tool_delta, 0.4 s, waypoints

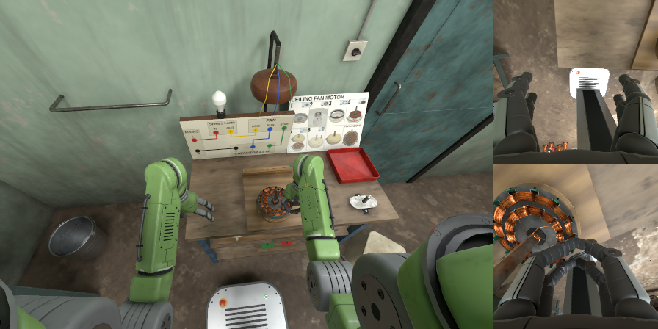R 184 733 333, -3 100 -6, 94 1 -35, 0, tips 18 -4 146, 18 3 145, -18 6 147, -18 -6 147. L -195 642 257, 0 100 0, 99 0 11, 126, tips 18 74 147, 18 -74 147, -18 -74 147, -18 74 147. Base. Camera 829, 0 80 60, 100 0 0

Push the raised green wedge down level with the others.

R499502510500498500500t500504499i500495499m500491496r500510496 L501500500500500500500
